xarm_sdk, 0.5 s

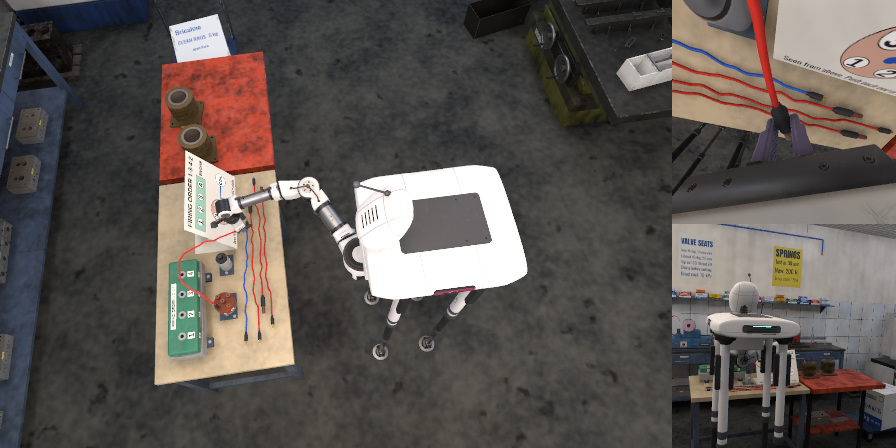R 732 -318 148, -12 -4 -99, 49 -87 -2, 19. Base. Camera 352 579 2018, -2 -42 -91, -99 12 -3
arm.set_servo_cartesian([732.4, -317.5, 148.2, -178.7, 6.9, 29.2])
arm.set_gripper_position(143)
base.move(0.0, 0.0, 0.0)

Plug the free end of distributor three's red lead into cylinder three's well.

arm.set_servo_cartesian([809.4, -254.0, 194.2, -179.1, -14.6, 26.6])
arm.set_gripper_position(0)
base.move(0.1, 0.0, 0.0)
